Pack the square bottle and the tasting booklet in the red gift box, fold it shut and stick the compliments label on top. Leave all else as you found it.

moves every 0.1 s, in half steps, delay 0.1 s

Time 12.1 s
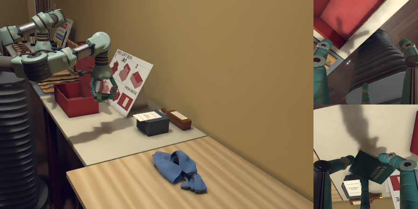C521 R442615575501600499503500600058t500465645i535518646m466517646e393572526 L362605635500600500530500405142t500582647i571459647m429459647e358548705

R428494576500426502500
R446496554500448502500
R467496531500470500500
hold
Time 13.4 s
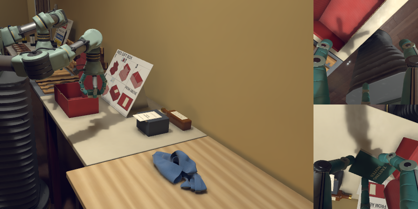C521 R436615577501600499472501596058t500466645i535519646m466518646e397571518 L366605629500600500528500404142t500582647i571459647m429459647e367548696

B521456473
B524450469
B527444465
B529440462
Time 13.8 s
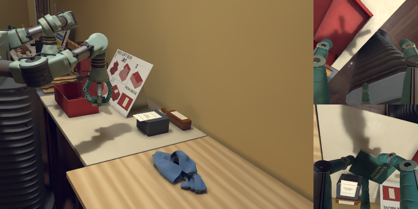C521 R446615550500600499480501598059t500466645i535519646m466518646e402571494 L381605608500600500521500402142t500582647i571459647m429459647e387548673

B530436460
B531433459
B532430457
B533430457
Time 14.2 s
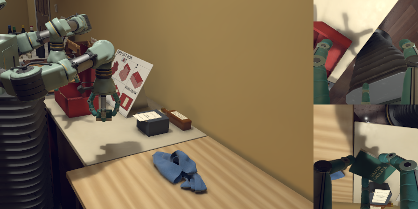C521 R457615511500600500491501600059t500466645i535519646m466518646e407571459 L399605576500600500509500400142t500582647i571459647m429459647e413548640

Rm519495495 B532431457
B532433458
B531435459
Ri481494495 B529438462
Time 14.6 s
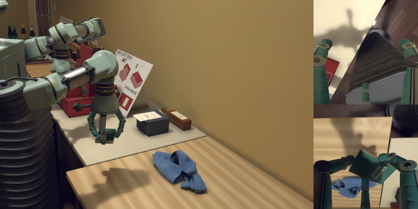C521 R463615468500600500503500600059t500466645i535519646m466518646e408571423 L413605539500600500497500400142t500582647i571459647m429459647e435548602

B527443465
B524449468
B522455472
B519461476
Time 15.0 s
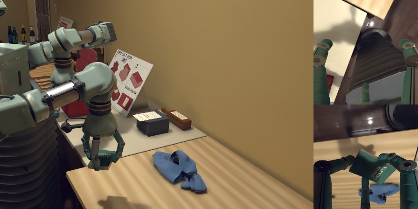C521 R465615433500600500513500599058t500466645i535519646m466518646e405571396 L422605509500600501488501401142t500582647i571459647m429459647e448548572

B515469481
B511477485
B507486491
hold
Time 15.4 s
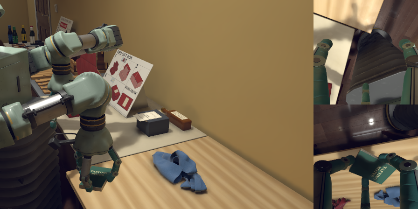C521 R464615415500600500518500598058t500466645i535519646m466518646e403571383 L425605493500600501483501401142t500582647i571459647m429459647e454548556

Rm519495495
hold
hold
hold
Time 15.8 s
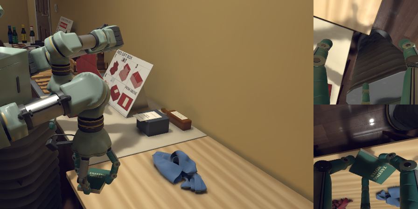C521 R464615415500600499518501598058t500466645i535519646m466518646e403571383 L425605493500600500483500402142t500582647i571459647m429459647e454548556

hold
Ri481495495
hold
hold
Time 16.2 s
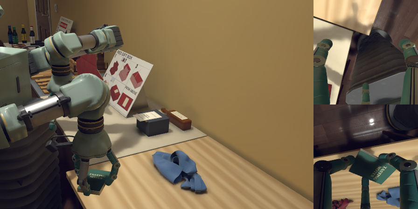C521 R464615414500600500518500598058t500466645i535519646m466518646e403571382 L425605492500600500483500402142t500582647i571459647m429459647e454548556

R498496502 L531496533500480498500t500492500i493504500m507504500
L565496560500462498500t500488500i489506500m511506500
L595496587497444496500t500489500i490506500m510506500
L606496601497438496500t500492500i491505500m509505500
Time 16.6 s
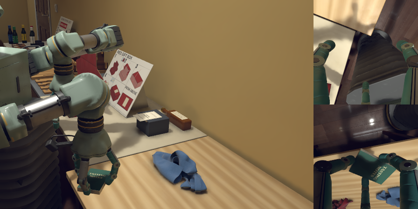C521 R464615414500600500518500598058t500466645i535519646m466518646e403571382 L430605497500600500493500400128t500572647i562464647m438464647e455549565

L609494607497436496500t500494500i490506500m510506500
L609494605497434496500t500495500
L611494604499434496500t500494500i497502500m503502500
L611494604499434496500t500495500
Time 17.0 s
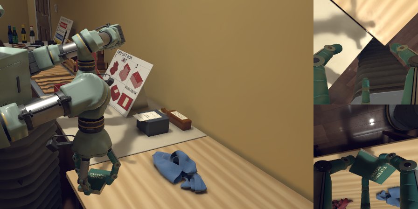C521 R464615415500600500518500598058t500466645i535519646m466518646e403571382 L447605512502600499526498403107t500564647i552470647m448470647e453550584

L611494604499434496500t500495501i488507500m512507500
L611494604499434496500t500501500i498501500m502501500
Rm519496495 L611494604499434496500t500496500i494503500m506503500
L611494604499434496500t500498499i504497499m496497499
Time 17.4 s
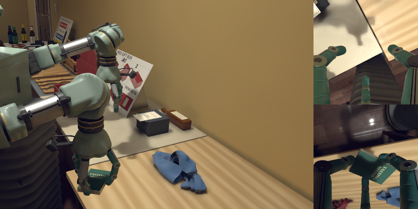C521 R464615414500600500518500598058t500466645i535519646m466518646e403571382 L464604527503600499557497418096t500560647i547473647m453473647e448552598

L611496604499434494500
L609498605499434494500
L607504605499434494500t500501500i502499500m498499500
Rt500505499 L603510606499434496500
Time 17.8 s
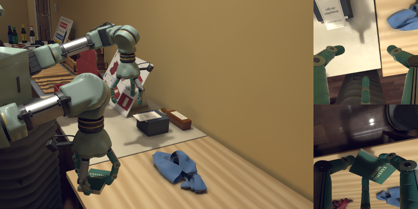C521 R464615415500600500518500598058t500466645i535519646m466518646e403571382 L481604543506600500582495442099t500558647i550471646m450471646e445553606

L599522605497434496500
L595532605499434496500
L591544608499436496500
L589550609499436496500
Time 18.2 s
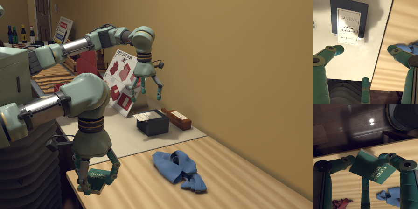C521 R464615415500600500518500598059t500466645i535519646m466518646e403571382 L496607559507600501596494474101t500558647i550471646m450471646e444557610

L587556609499434494500
L587558609499434494500
L585558609499434494500
L585558607499434496500
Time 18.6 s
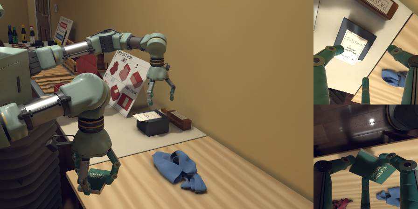C521 R464615415500600499518500598059t500466645i535519646m466518646e403571382 L510616575508600503599492507101t500558647i550471646m450471646e445563611

L585560607499434496500
L582562604499438496500
L568572584499450496500
L547580562501464496500
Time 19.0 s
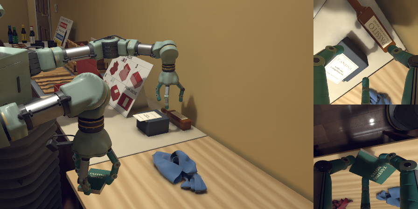C521 R464615415500600499518501598059t500466645i535519646m466518646e403571382 L523625592508600504591491540101t500558647i550471646m450471646e450570604

L526566536
L511540516502490498500
hold
Ri480495494 L498502500
